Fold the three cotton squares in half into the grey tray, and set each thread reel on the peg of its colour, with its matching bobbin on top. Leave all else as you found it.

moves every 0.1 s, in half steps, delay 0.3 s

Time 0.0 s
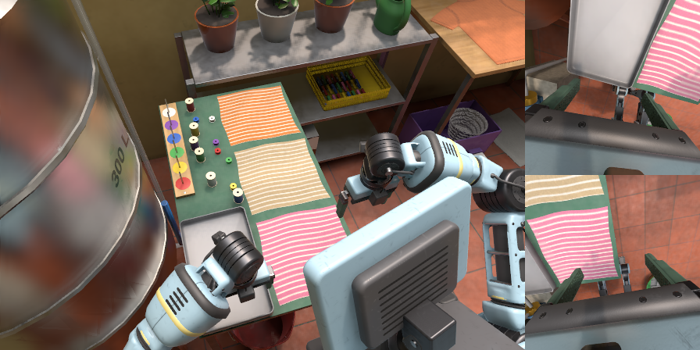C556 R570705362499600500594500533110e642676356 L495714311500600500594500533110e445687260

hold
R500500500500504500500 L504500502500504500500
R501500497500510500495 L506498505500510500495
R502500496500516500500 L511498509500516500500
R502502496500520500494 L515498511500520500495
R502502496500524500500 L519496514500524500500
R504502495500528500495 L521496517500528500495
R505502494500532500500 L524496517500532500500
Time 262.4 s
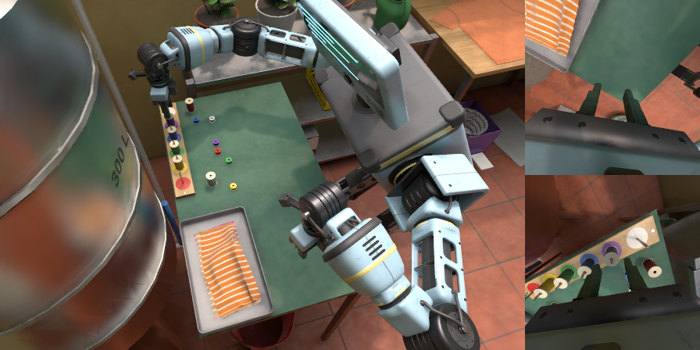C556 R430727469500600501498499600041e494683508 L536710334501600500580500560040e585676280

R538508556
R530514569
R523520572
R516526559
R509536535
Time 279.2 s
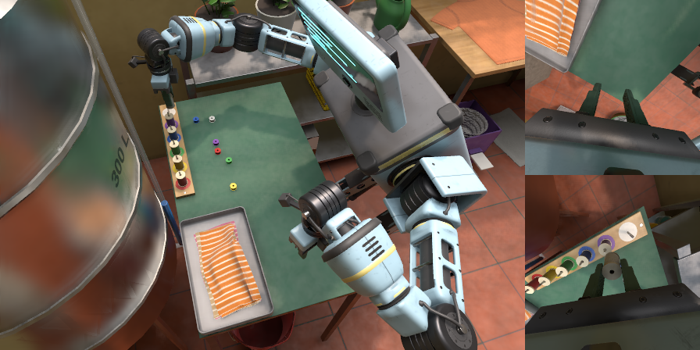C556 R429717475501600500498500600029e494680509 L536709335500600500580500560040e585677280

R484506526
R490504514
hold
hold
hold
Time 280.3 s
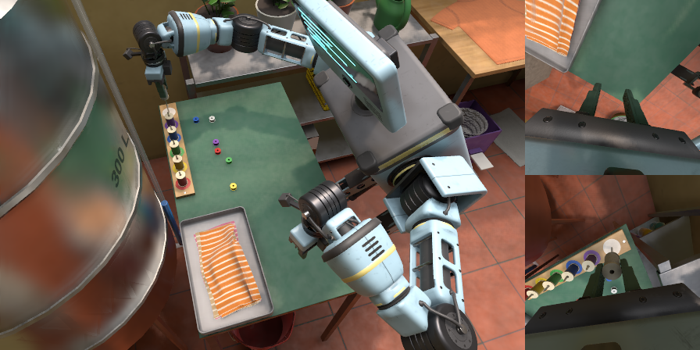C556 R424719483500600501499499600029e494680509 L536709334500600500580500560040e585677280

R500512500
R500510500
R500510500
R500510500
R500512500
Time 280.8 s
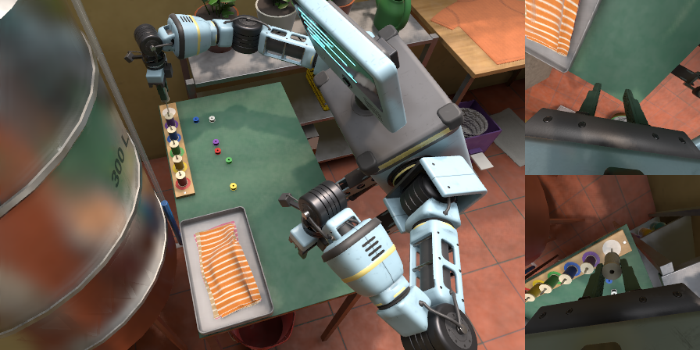C556 R424722483500600501499499600029e494682509 L536709334500600500580500560040e585677280

R500512500
R500510500
R500510500
R500510500
R500510500
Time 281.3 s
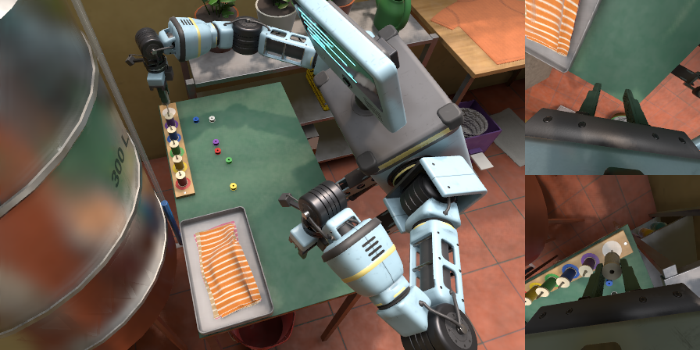C556 R424725483500600501499499600029e494683510 L536709334500600500580500560040e585677280

R500510500
R500512500
R500512500
R501512502
R501510502
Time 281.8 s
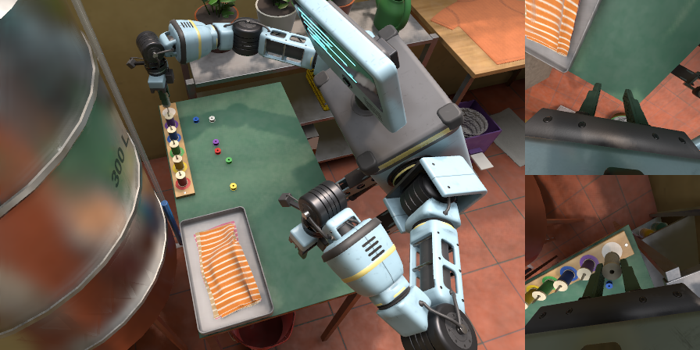C556 R424728483500600500499500600029e494685510 L536709334500600500580500560040e585677280

R500510500
R499510498
R499510498
R500510500
R500512500
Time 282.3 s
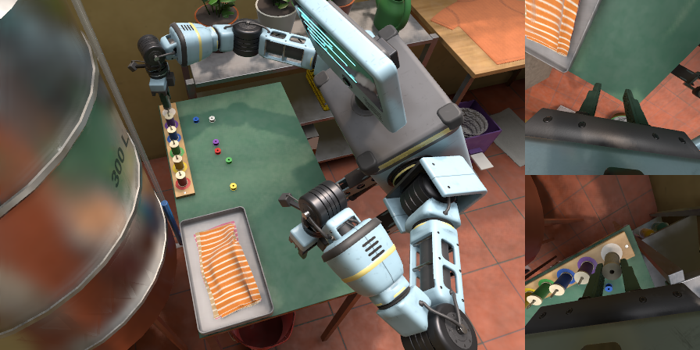C556 R424731483500600501499499600029e495686511 L536709334500600500580500560040e585677280

R500512500
R502512499
R502510499
R500510500
R500510500
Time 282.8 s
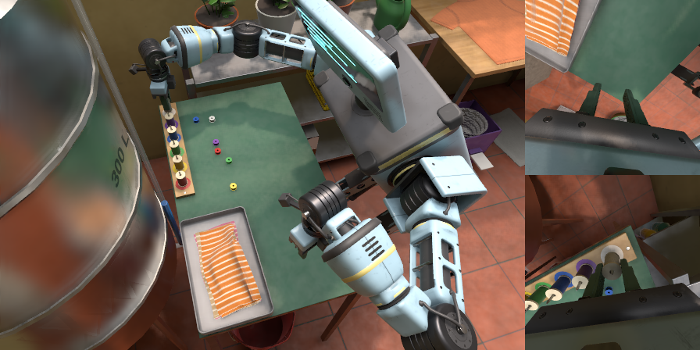C556 R424734483500600501499499600029e495688511 L536709334500600500580500560040e585677280

R500510500
R500510500
R500512500
R500510500
R500500500
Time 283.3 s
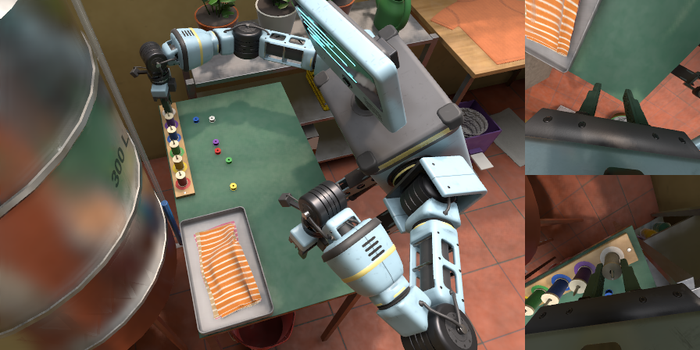C556 R424737483500600501499499600029e495689511 L536709334500600500580500560040e585677280

hold
hold
hold
hold
hold
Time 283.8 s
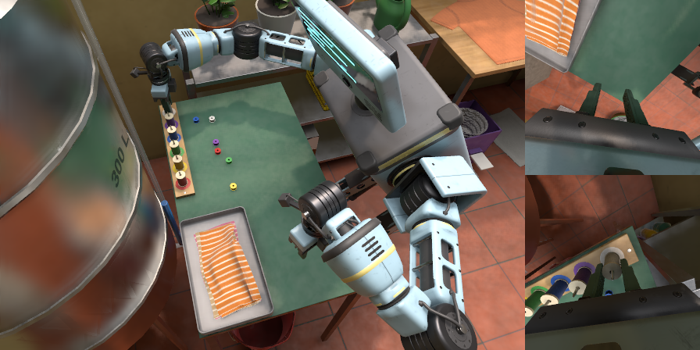C556 R424737483500600501499499600029e495689511 L536709334500600500580500560040e585677280

R500500500499500498512
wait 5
R500494500
R500482500
R500468500
R500456500
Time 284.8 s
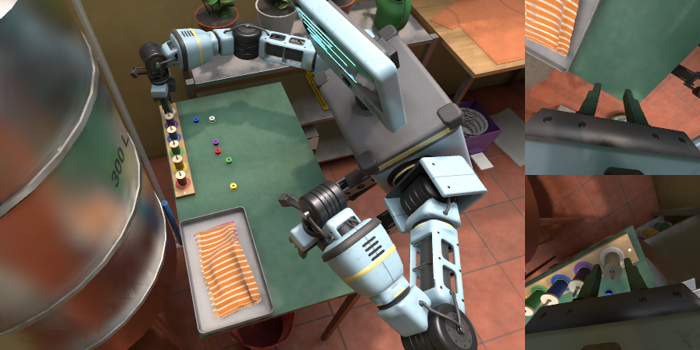C556 R424737483501600500499500600041e495689511 L536709334500600500580500560040e585677280

R500454500
R500472500
R500492500
hold
hold
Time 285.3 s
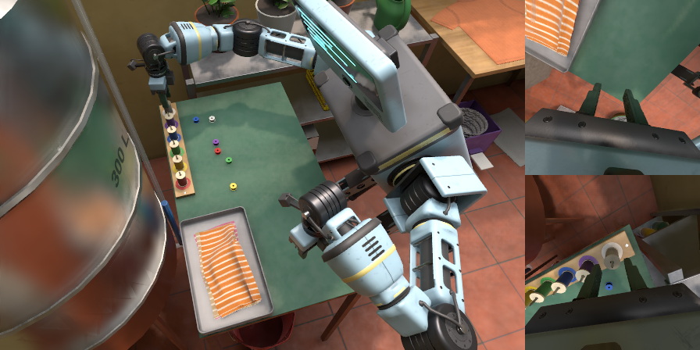C556 R424727483500600500499500600041e494685510 L536709334500600500580500560040e585677280

R513500501
R530500501
R547500502501498502500
R558502499501498502497
R566504494
R574506488499500498500
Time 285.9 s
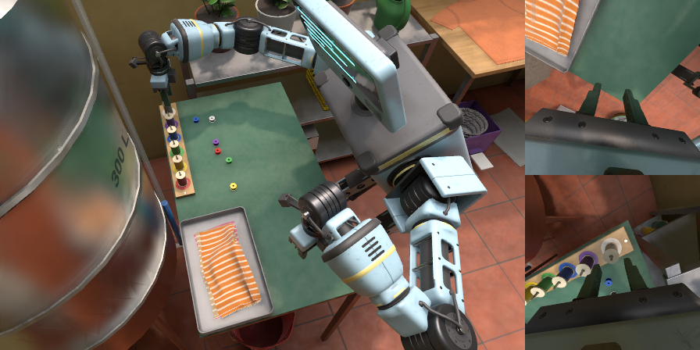C556 R428727483500600500498500600041e497685517 L536709334500600500580500560040e585677280

R579510485
R581516483
R575520482499500498500
R565522482499500498496
R550526485
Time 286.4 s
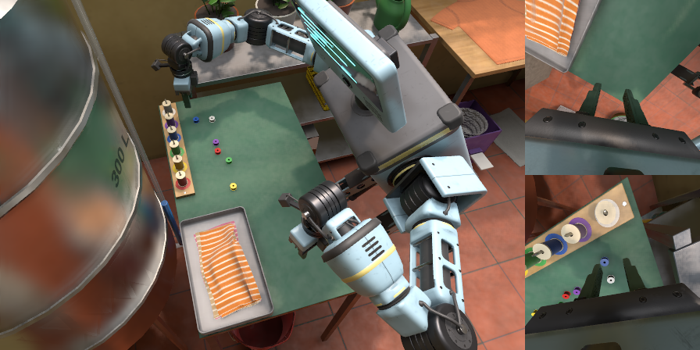C556 R448729481499600501498499600038e505688531 L536709334500600500580500560040e585677280

R536530490499500498500
R519538496e511506512
R506546498
R500544500
R500538500
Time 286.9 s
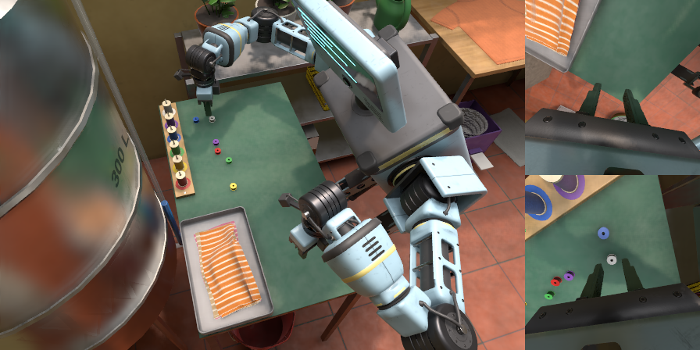C556 R462736477499600500498500600034e510691536 L536709334500600500580500560040e585676280

R500522500
hold
hold
hold
R500498500500500500497
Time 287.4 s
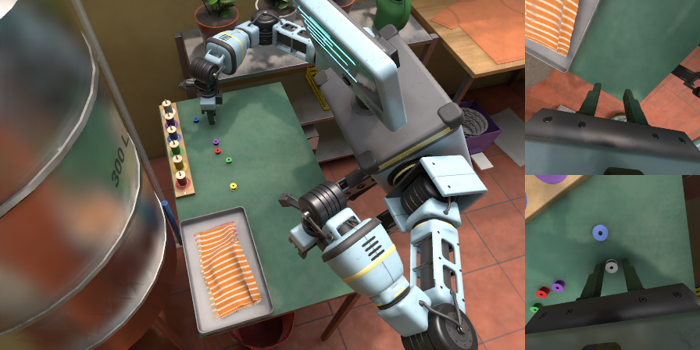C556 R462745477500600500498500600034e510693536 L536709334500600500580500560040e585676280

hold
R500500500500500500497
hold
R500500500500500500497
hold
R500500500500500500497
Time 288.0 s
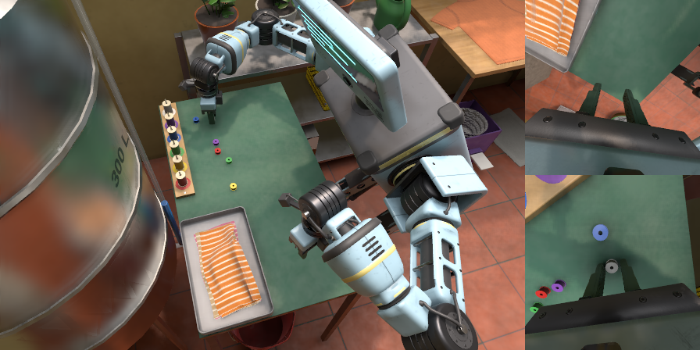C556 R462745477500600500498500600028e510693536 L536709334500600500580500560040e585676280

hold
R498500501500500500497
hold
R500500500
hold
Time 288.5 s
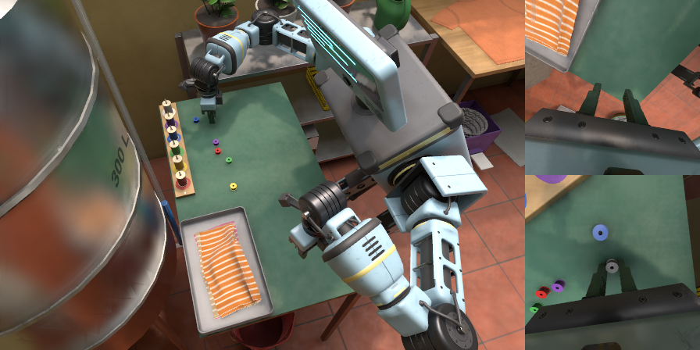C556 R462745477500600500498500600021e510693536 L536709334500600500580500560040e585676280

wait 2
R500482500
R500464500
R497448499
R493438500
R482436502
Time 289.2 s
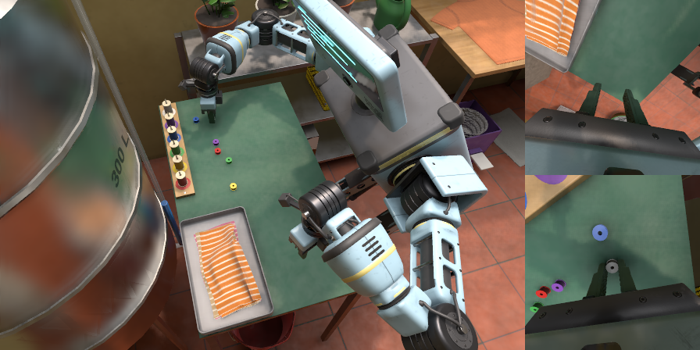C556 R462743477500600500498500600021e510692536 L536709335500600500580500560040e585676280

R469442504
R451450510
R436460510
R430476511e476482465
R430492511
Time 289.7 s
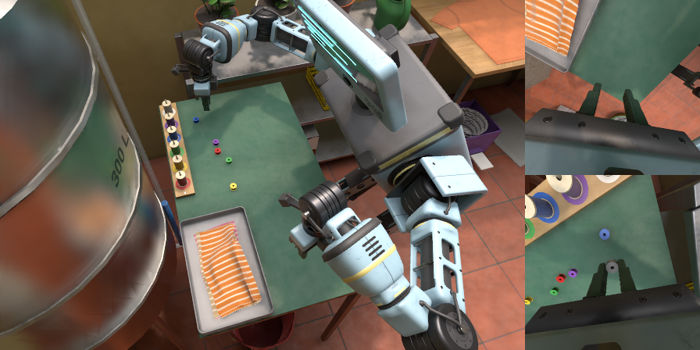C556 R457727478500600500498500600021e506687532 L536709334500600500580500560040e585676280

R429498513
R427500511
R427502511
R432504510
R446506510
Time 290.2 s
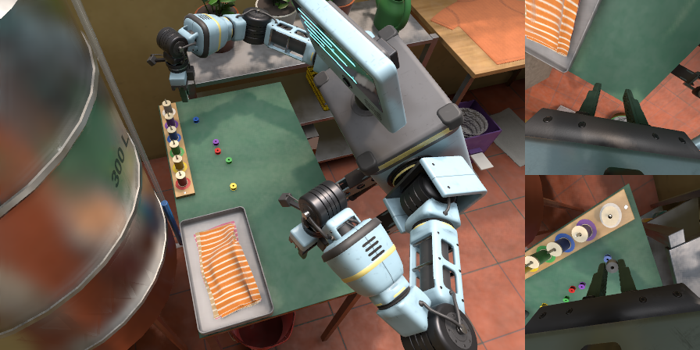C556 R438722481501600500498500600021e499684521 L536709335500600500580500560040e585677280

R461508507
R479506505
hold
hold
hold
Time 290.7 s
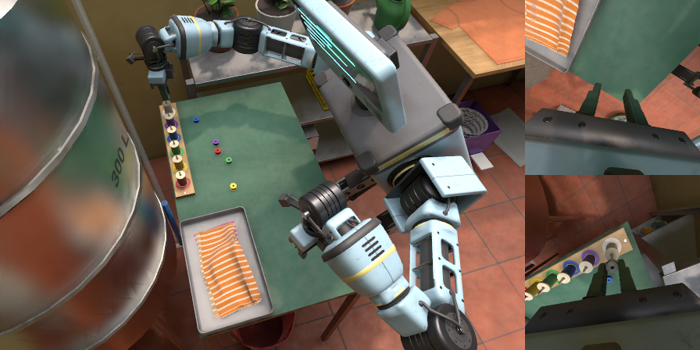C556 R423723483500600500498500600021e494683509 L536709334500600500580500560040e585677280

R499502498
R497504499501502502500
R497504499
R498506501
R500510500
R500510500
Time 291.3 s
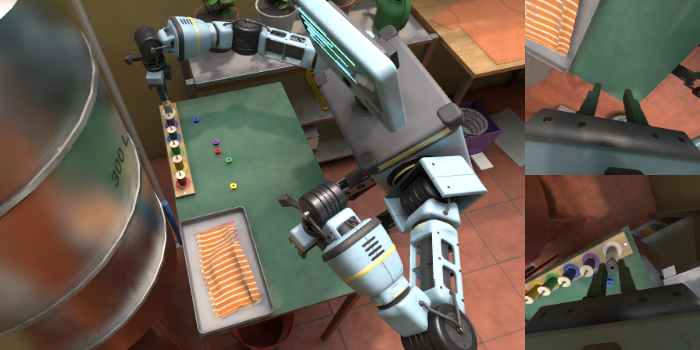C556 R423724483499600500499500600021e494683509 L536709334500600500580500560040e585677280

R500510500
R500510500
R500510500
R500510500
R500510500
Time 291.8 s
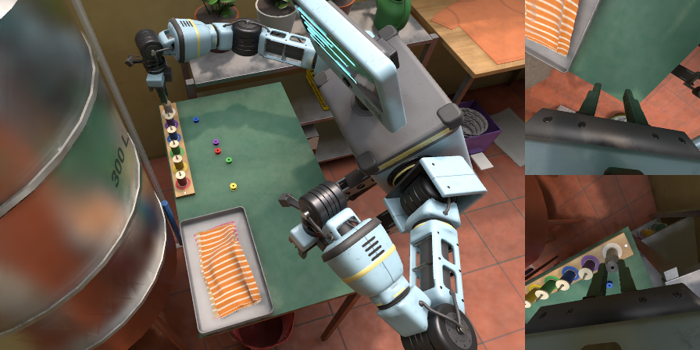C556 R423726483499600500499500600021e494685509 L536709334500600500580500560040e585677280

R500510500
R498510501
R498510501
R500510500
R500496500
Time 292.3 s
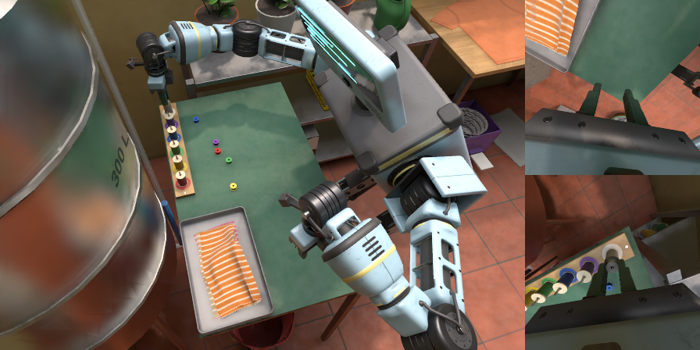C556 R423729483499600500499500600021e494686510 L536709334500600500580500560040e585677280

hold
hold
hold
hold
hold
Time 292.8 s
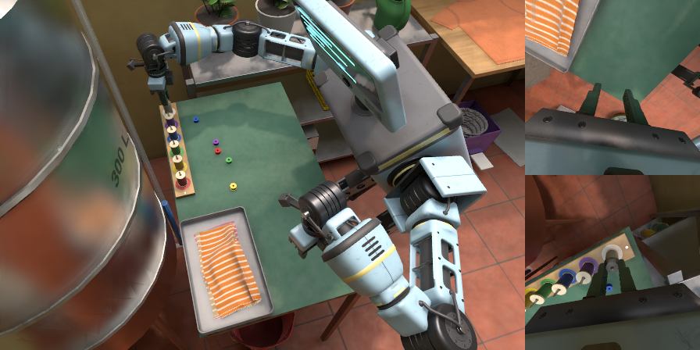C556 R423729483499600500499500600021e494686510 L536709334500600500580500560040e585677280

R500500500500500500513
hold
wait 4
R500494500
R500486500
R500478500
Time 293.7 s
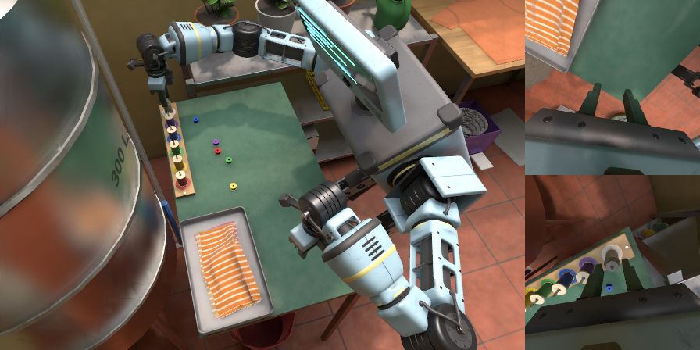C556 R423729483499600500499500600034e494686510 L536709334500600500580500560040e585677280

R500474500
R500480500
R500490500
hold
hold
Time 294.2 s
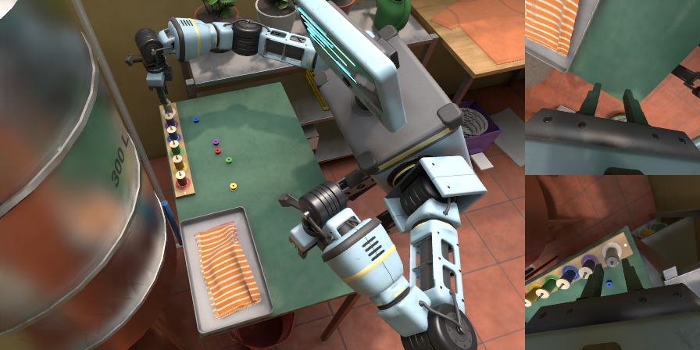C556 R423724483499600500499500600034e494684509 L536709334500600500580500560040e585677280

hold
R514502500
R530502501499500498500
R544502501
R553504495
R555510489
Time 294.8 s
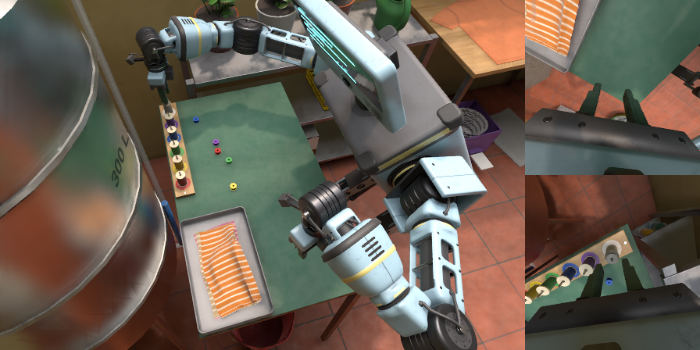C556 R426724483500600500499500600034e495684513 L536709334500600500580500560040e585677280

R558518482
R556526476499498498500
R554534473
R543540475
R531544481
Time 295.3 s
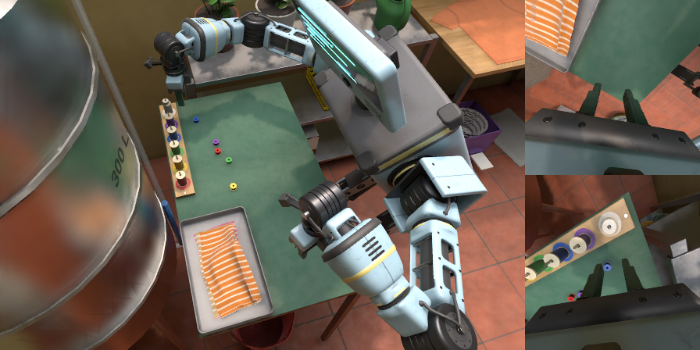C556 R441728480500600500498500600034e501688525 L536709334500600500580500560040e585677280

R516548491
R505550497
R502546499
R500536500
R500520500
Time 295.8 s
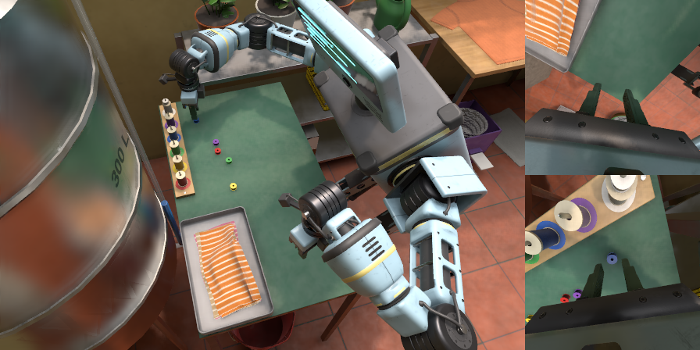C556 R448740476500600500498500600034e503693528 L536709334500600500580500560040e585677280

hold
hold
hold
R500498500500500500497
hold
R500500500500500500497
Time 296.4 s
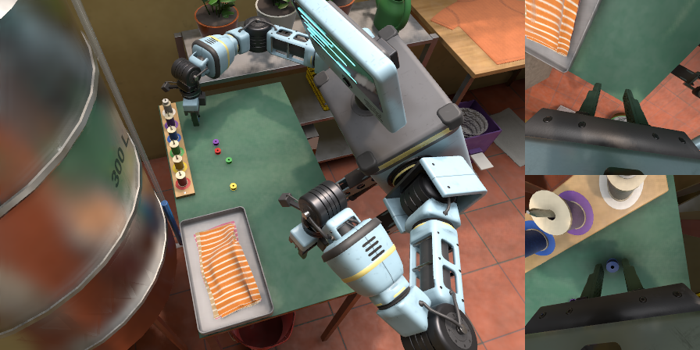C556 R448745475500600500498500600034e504695528 L536709334500600500580500560040e585677280

hold
R500500500500500500497
hold
R500500500500500500497
hold
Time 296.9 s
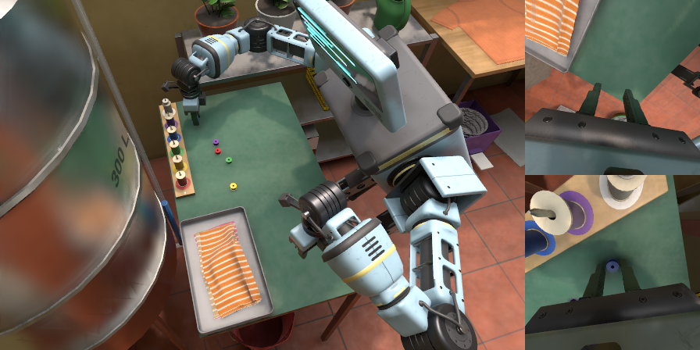C556 R448745475500600500498500600025e504695528 L536709334500600500580500560040e585677280

R500500500500500500497
hold
R500500500500500500497
hold
hold
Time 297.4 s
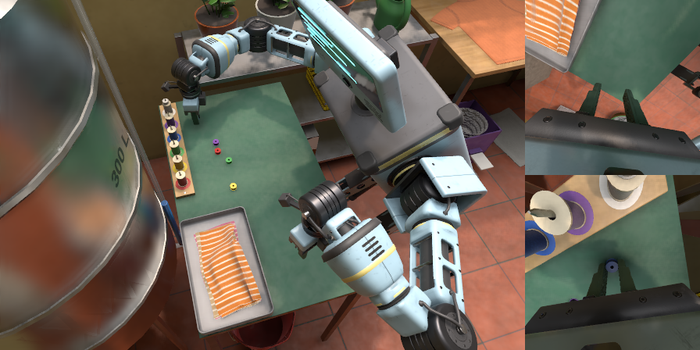C556 R448745475500600500498500600020e504695528 L536709334500600500580500560040e585677280

hold
R500484500
R500464500
R499448498
R497440495e495470493
R490434490
R486436480
R479448469
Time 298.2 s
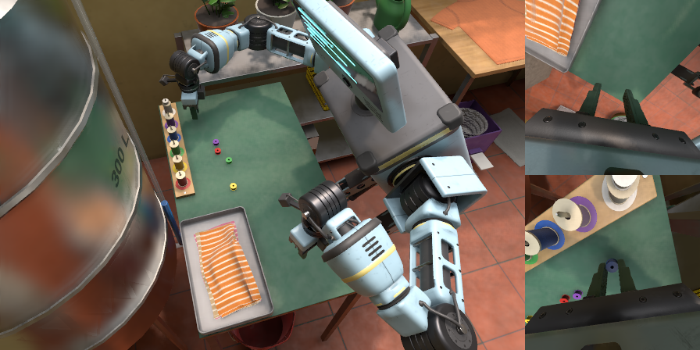C556 R448735475500600500498500600020e503691527 L536709335500600500580500560040e585677280

R471460457
R467478452
R466492451
R463502450501502502500
R462504448
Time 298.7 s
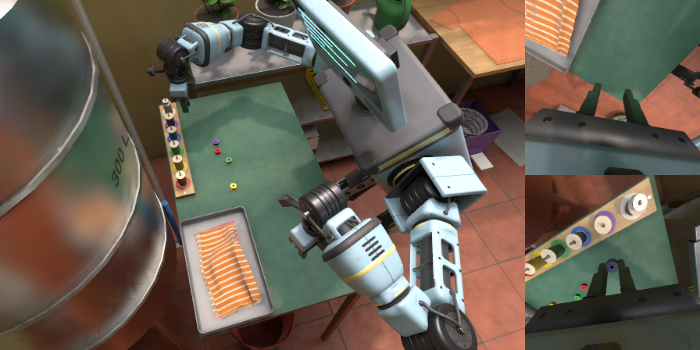C556 R442722466500600500498500600020e497685516 L536709334500600500580500560040e585677280

R468506454
R475506464
R486504480
hold
hold
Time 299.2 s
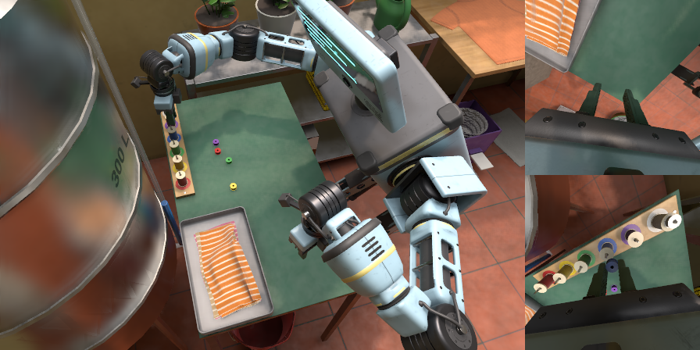C556 R433723453500600500499500600020e491684500 L536709334500600500580500560040e585677280

hold
R498502501500498500500
R498504501
R498508501
R500510500
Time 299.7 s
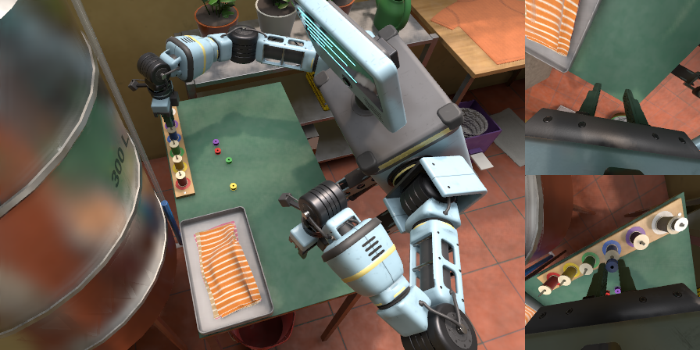C556 R432723453500600500498500600020e491684499 L536709334500600500580500560040e585677280

R500512500
R500510500
R500510500
R500510500
R500510500
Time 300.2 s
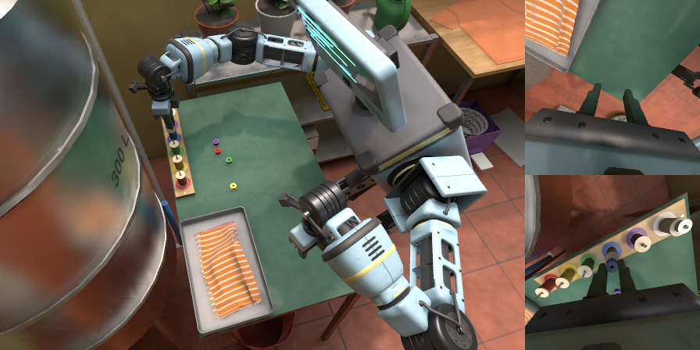C556 R432726453500600500498500600020e491685499 L536709334500600500580500560040e585677280

R500510500
R500510500
R500508500
R500506500
R500506500
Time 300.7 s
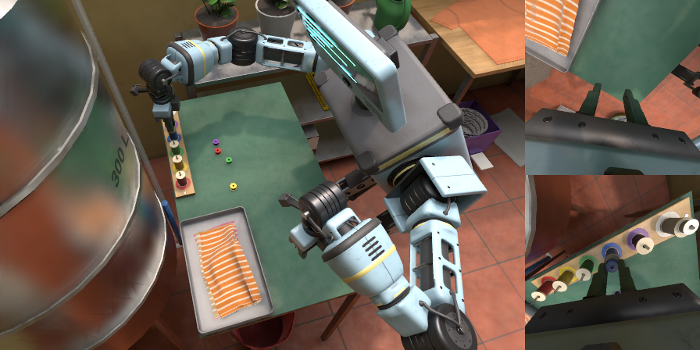C556 R432729453500600500498500600020e491686500 L536709334500600500580500560040e585677280

R500506500
R500506500
hold
hold
R500502500500500500512
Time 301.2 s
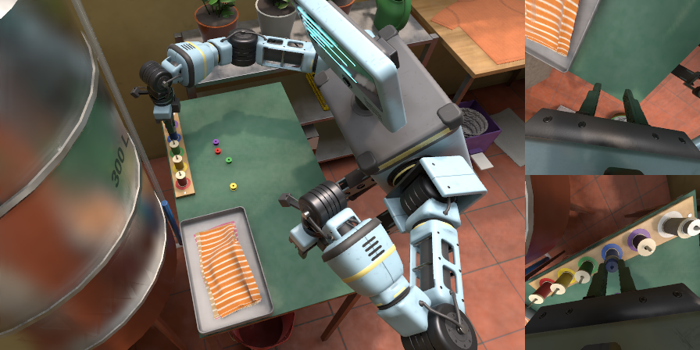C556 R432730453500600500498500600020e491687500 L536709334500600500580500560040e585677280

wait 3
R500498500
hold
R500492500
R500486500
R500480500
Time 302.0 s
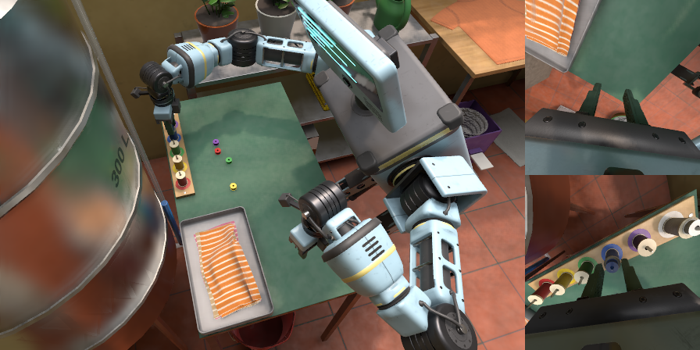C556 R432730453500600500498500600032e491687500 L536709334500600500580500560040e585677280

R500476500
R500478500
hold
hold
hold
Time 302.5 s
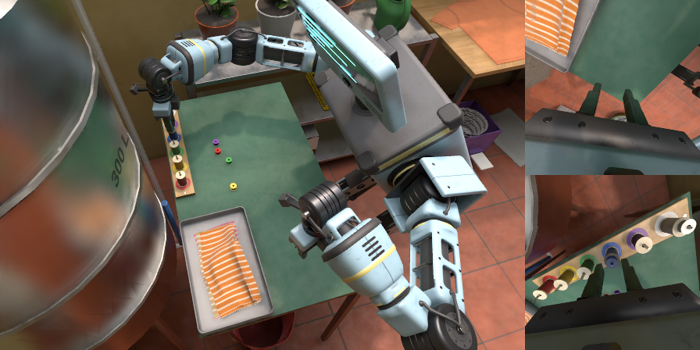C556 R432726453500600500498500600032e491685499 L536709334500600500580500560040e585677280

R513500501500506500500
R529500500500514500500
R543502499500520500500
R553504500500524500500
R561506497499526498500
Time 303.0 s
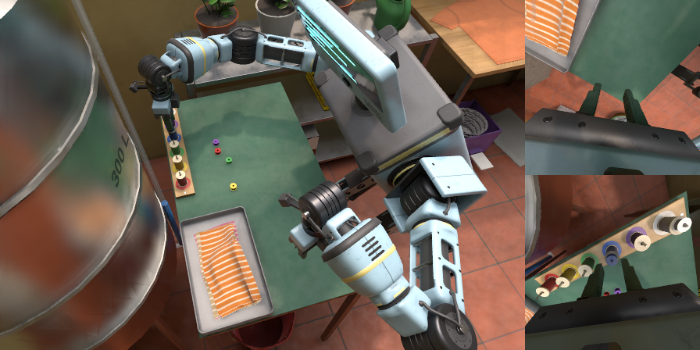C556 R434725453500600500501500600032e492685502 L536709334500600500580500560040e585677280

R569510494499528498500
R572516492500528500500e514506539
R572520492500528500500e514504534
R569522491499528498500
R562526491499530498500
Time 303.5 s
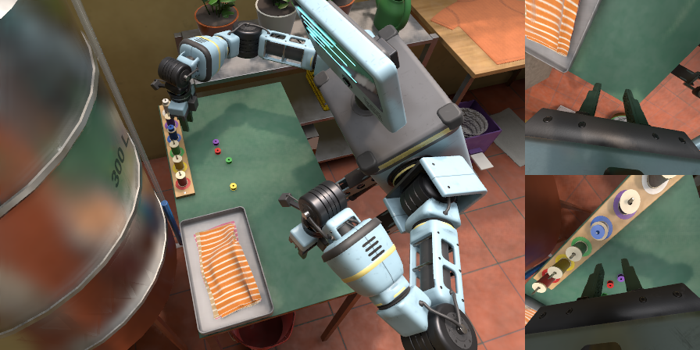C556 R450727452500600500525500597032e495687513 L536709334500600500580500560040e585677280

R546532493499530498500
R531536496500526500500
R518540498500516500500
R507546500501508497500
R500544500
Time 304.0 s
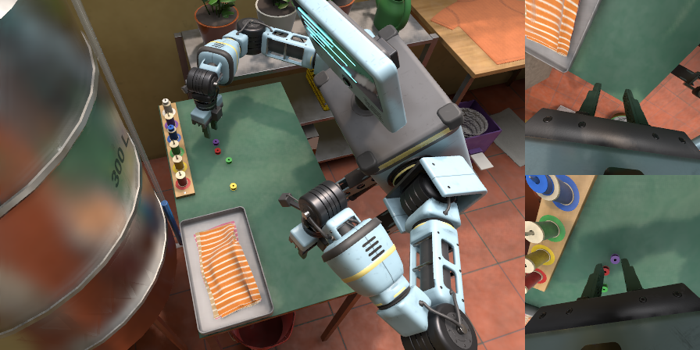C556 R466734450500600500550500587032e498691519 L536709334500600500580500560040e585677280

R499536498500500500500
R500520500
hold
hold
hold
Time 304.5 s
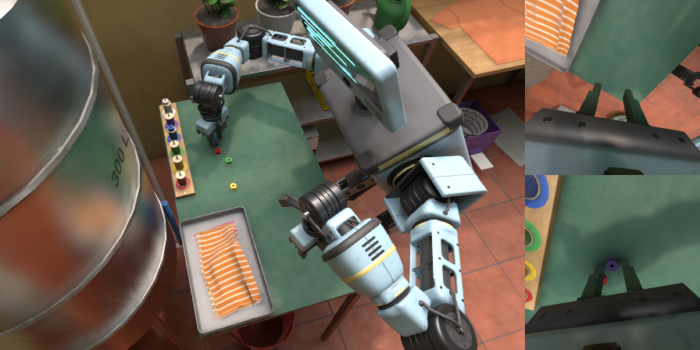C556 R468745449500600500555500584032e498696519 L536709334500600500580500560040e585677280

R500500500500500500497
hold
R500500500500500500497
hold
R500500500500500500497
